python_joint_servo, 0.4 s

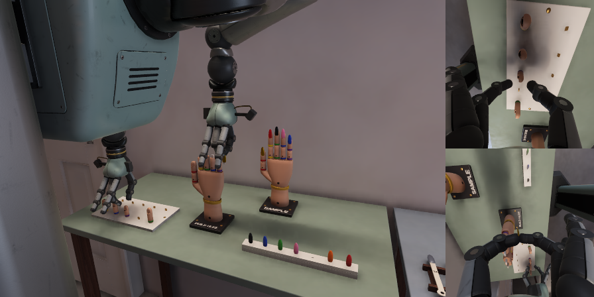R joints 103 21 -112 115 -69 9 3, 418 -65 239, -8 0 -100, -100 1 8, 0, tips 0 -9 129, 23 81 144, 0 6 130, -23 84 143. L joints 84 56 -123 119 -57 -21 -32, 364 283 76, -1 0 -100, 100 -1 -1, 24, tips 0 22 145, 23 -99 133, 0 -20 146, -23 -101 131. Torso joints 844. Base. Camera -251 -394 473, 86 43 -27, 43 -90 -5
right.servo_j([1.804, 0.363, -1.948, 2.004, -1.212, 0.154, 0.052])
right.gripper.move(0.000)
right.move_thumb(0.000, -0.009, 0.129)
right.move_index(0.023, 0.081, 0.144)
right.move_middle(0.000, 0.006, 0.130)
right.move_ring(-0.023, 0.084, 0.143)
left.servo_j([1.458, 0.978, -2.149, 2.080, -0.992, -0.363, -0.566])
left.gripper.move(0.024)
left.move_thumb(0.000, 0.022, 0.145)
left.move_index(0.023, -0.099, 0.133)
left.move_middle(0.000, -0.020, 0.146)
left.move_ring(-0.023, -0.101, 0.131)
torso.move(0.844)
base.move(0.000, 0.000, 0.000)

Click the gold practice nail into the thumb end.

right.servo_j([1.820, 0.129, -1.882, 1.779, -1.237, 0.265, 0.082])
right.move_thumb(0.000, 0.005, 0.119)
right.move_index(0.023, 0.080, 0.144)
right.move_middle(0.000, -0.017, 0.113)
right.move_ring(-0.023, 0.089, 0.140)
left.servo_j([1.454, 0.980, -2.149, 2.079, -0.986, -0.369, -0.570])
left.gripper.move(0.025)
left.move_index(0.023, -0.103, 0.129)
left.move_middle(0.000, -0.021, 0.147)
left.move_ring(-0.023, -0.103, 0.129)
torso.move(0.846)
